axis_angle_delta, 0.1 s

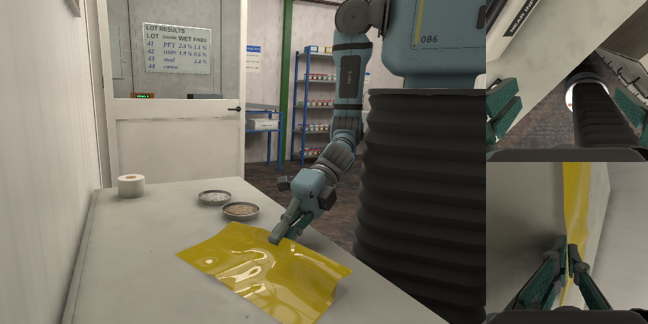R 451 -277 26, 81 -30 -50, 47 -17 87, 2. L 552 212 199, 0 0 -100, 0 -100 0, 120. Camera 931 -146 275, -90 -38 -22, -39 92 2

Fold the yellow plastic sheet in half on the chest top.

right position: 0.0 0.0 0.0; gripper: 0.0
left position: 0.0 0.0 0.0
